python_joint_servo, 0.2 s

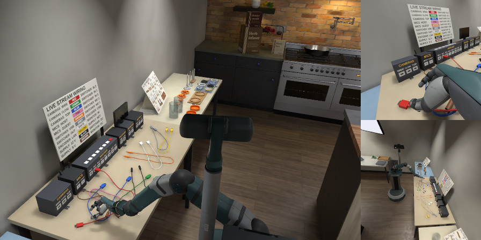R joints -80 59 82 -28 63, 162 768 920, -41 71 -57, 82 56 10, 22, tips 15 21 124, 15 72 125, 6 43 74. Torso joints 647. Base. Camera -773 114 2043, 86 20 -48, 24 -97 3
arm.servo_j([-1.390, 1.035, 1.437, -0.492, 1.094])
arm.gripper.move(0.022)
arm.move_thumb(0.015, 0.021, 0.124)
arm.move_index(0.015, 0.072, 0.125)
arm.move_middle(0.006, 0.043, 0.074)
torso.move(0.647)
base.move(0.000, 0.000, 0.000)

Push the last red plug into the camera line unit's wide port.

arm.servo_j([-1.393, 1.078, 1.419, -0.525, 1.240])
arm.move_index(0.016, 0.073, 0.125)
arm.move_middle(0.006, 0.044, 0.074)
